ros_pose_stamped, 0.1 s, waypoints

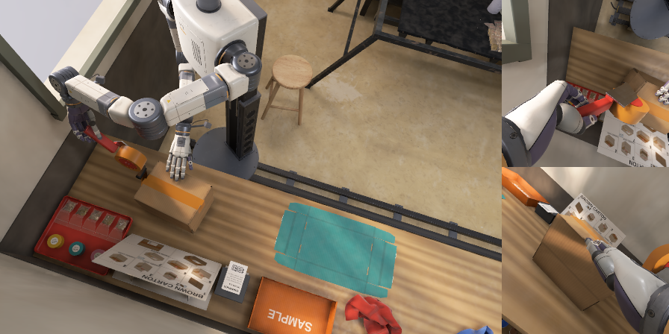R 346 183 944, 25 26 -93, 65 67 36, 29, tips 55 104 75, 27 143 97, 5 153 102, -17 145 97, -40 123 85. L 571 9 1189, 14 82 -55, -18 57 81, 15, tips 22 -30 124, 20 -62 126, 4 -58 125, -12 -52 121, -28 -56 109. Base. Camera 510 734 2241, -28 -26 -92, -79 61 6
right_pose: {position: {x: 0.3455, y: 0.1831, z: 0.9440}, orientation: {x: 0.368, y: 0.912, z: 0.169, w: 0.070}}
right_gripper: {position: 0.0293}
right_thumb: {thumb_x: 0.0551, thumb_y: 0.1040, thumb_z: 0.0745}
right_index: {index_x: 0.0270, index_y: 0.1434, index_z: 0.0965}
right_middle: {middle_x: 0.0046, middle_y: 0.1532, middle_z: 0.1015}
right_ring: {ring_x: -0.0174, ring_y: 0.1450, ring_z: 0.0973}
right_little: {little_x: -0.0398, little_y: 0.1227, little_z: 0.0849}
left_pose: {position: {x: 0.5711, y: 0.0086, z: 1.1889}, orientation: {x: -0.046, y: 0.879, z: 0.463, w: 0.102}}
left_gripper: {position: 0.0146}
left_thumb: {thumb_x: 0.0215, thumb_y: -0.0303, thumb_z: 0.1244}
left_index: {index_x: 0.0196, index_y: -0.0620, index_z: 0.1255}
left_middle: {middle_x: 0.0035, middle_y: -0.0577, middle_z: 0.1247}
left_ring: {ring_x: -0.0121, ring_y: -0.0520, ring_z: 0.1209}
left_little: {little_x: -0.0277, little_y: -0.0557, little_z: 0.1091}
base: {forward: 0.0000, left: 0.0000, turn_left: 0.000}

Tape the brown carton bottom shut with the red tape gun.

right_pose: {position: {x: 0.3453, y: 0.1812, z: 0.9333}, orientation: {x: 0.368, y: 0.917, z: 0.145, w: 0.057}}
right_gripper: {position: 0.0145}
right_thumb: {thumb_x: 0.0550, thumb_y: 0.1040, thumb_z: 0.0745}
right_index: {index_x: 0.0267, index_y: 0.1403, index_z: 0.0997}
right_middle: {middle_x: 0.0031, middle_y: 0.1384, middle_z: 0.1152}
right_ring: {ring_x: -0.0177, ring_y: 0.1437, ring_z: 0.0989}
right_little: {little_x: -0.0402, little_y: 0.1231, little_z: 0.0845}
left_pose: {position: {x: 0.5771, y: -0.0062, z: 1.1680}, orientation: {x: -0.012, y: 0.846, z: 0.527, w: 0.080}}
left_gripper: {position: 0.0000}
left_thumb: {thumb_x: 0.0159, thumb_y: -0.0683, thumb_z: 0.1059}
left_index: {index_x: 0.0200, index_y: -0.0346, index_z: 0.1133}
left_middle: {middle_x: 0.0047, middle_y: -0.0497, middle_z: 0.1208}
left_ring: {ring_x: -0.0122, ring_y: -0.0521, ring_z: 0.1210}
left_little: {little_x: -0.0272, little_y: -0.0552, little_z: 0.1090}
base: {forward: 0.0002, left: -0.0001, turn_left: -0.001}
